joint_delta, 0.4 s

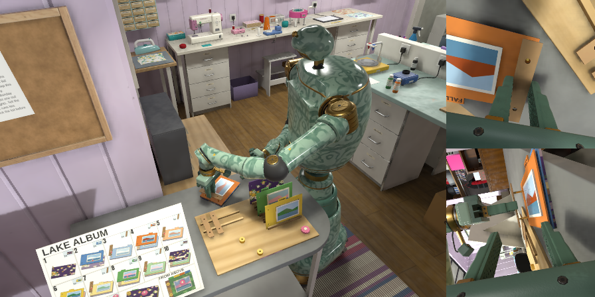R joints 2 4 -53 106 -42 -37 -35, 407 89 57, 86 47 -18, -13 -15 -98, 53. L joints 78 28 -83 72 106 -101 35, 562 184 47, 0 0 -100, 64 77 0, 21. Torso joints 341. Base. Camera 566 1094 936, -7 -81 -59, -99 13 -7

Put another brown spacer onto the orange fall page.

L490495501490488511490479 B500500500
